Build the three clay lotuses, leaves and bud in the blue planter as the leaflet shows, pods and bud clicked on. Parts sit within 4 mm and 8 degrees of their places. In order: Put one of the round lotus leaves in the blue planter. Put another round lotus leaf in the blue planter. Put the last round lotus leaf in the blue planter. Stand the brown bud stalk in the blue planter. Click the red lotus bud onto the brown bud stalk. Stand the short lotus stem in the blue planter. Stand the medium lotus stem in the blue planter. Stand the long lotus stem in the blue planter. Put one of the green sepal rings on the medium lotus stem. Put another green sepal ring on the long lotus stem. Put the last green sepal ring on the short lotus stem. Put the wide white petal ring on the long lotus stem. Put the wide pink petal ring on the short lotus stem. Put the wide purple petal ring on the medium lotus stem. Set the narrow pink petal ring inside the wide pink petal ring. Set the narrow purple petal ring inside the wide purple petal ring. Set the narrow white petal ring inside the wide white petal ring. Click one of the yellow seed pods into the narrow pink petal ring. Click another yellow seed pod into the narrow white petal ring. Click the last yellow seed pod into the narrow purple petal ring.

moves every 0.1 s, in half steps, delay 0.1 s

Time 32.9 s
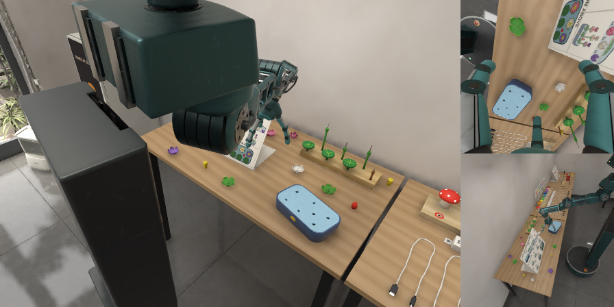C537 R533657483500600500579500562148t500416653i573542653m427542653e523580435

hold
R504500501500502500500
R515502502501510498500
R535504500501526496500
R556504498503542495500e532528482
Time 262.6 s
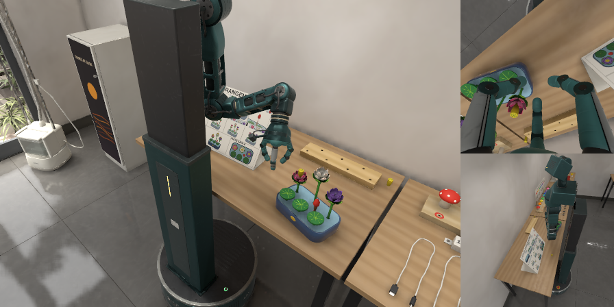C537 R535671462501600501535499594043t500470652i526515653m474515653e480634502

R406538534502548496500
R407538536504548496500
R407536536504550496500
R407536540504554496500
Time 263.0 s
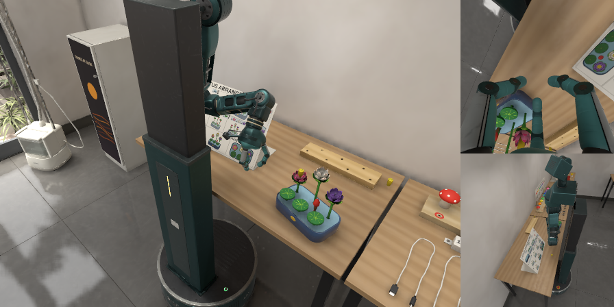C537 R515679470504600502566496575043t500470652i526515653m474515653e463631510

R411534543504558496500
R416532547506564496500
R420528549506566498500
R426524550506566500500
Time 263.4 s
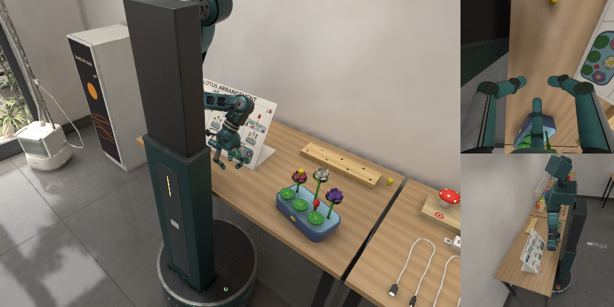C537 R496687479509600502592491539043t500470652i526515653m474515653e451624523

R434520552506566502500
R442518553504568504500
R450516552504566506500
R456516550505562508500
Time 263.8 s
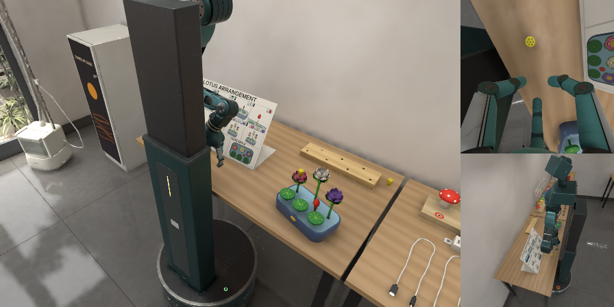C537 R482691491508600500599492490043t500470652i526515653m474515653e453618539

R464516547503558510500
R473516540501548510500
R479516532501536510500
R488516519502524506500
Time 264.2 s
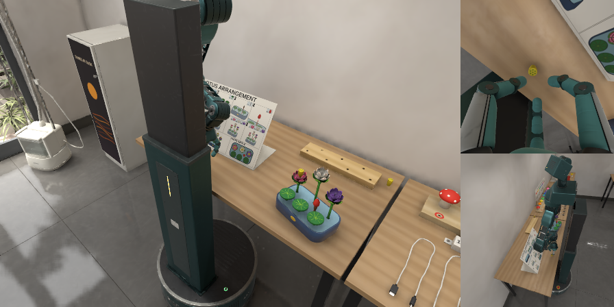C537 R475694500502600500588498452043t500470652i526515653m474515653e459616547

R495516508502512502500
R498510502
R500504500
hold
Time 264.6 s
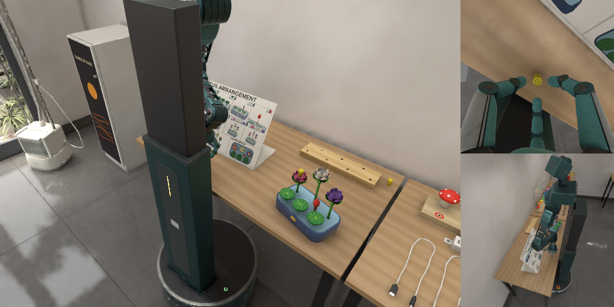C537 R474697502500600500583500445043t500470652i526515653m474515653e463616549

hold
R500504500t500503500i497498500m503498500
R500512500t500505500i495497500m505497500
R502522500t500505500
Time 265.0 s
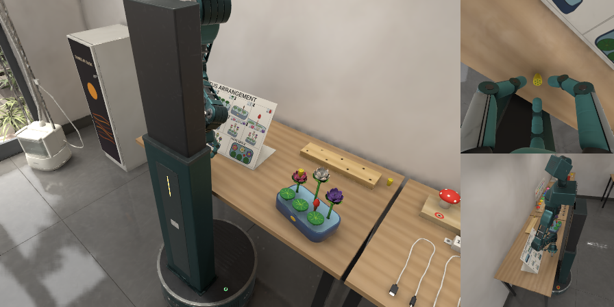C537 R474698502500600500583500445040t500472652i525514653m475514653e463616548

R502526500498502502500t500505500i495497500m505497500
R500522500t500505500i495497500m505497500
R500516500500500500500t500505500i495497500m505497500
R500508500t500505500i495497500m505497500
